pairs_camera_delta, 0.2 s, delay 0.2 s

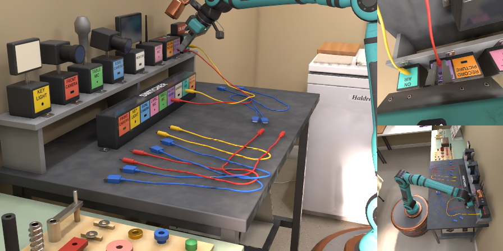R -20 -282 1776, -57 67 47, -37 29 -88, 10. Camera 463, 1 -95 -32

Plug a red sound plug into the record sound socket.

position x=-9 y=+0 z=+4 rotation rx=+0.3 ry=-0.2 rz=+0.6 grip=-10
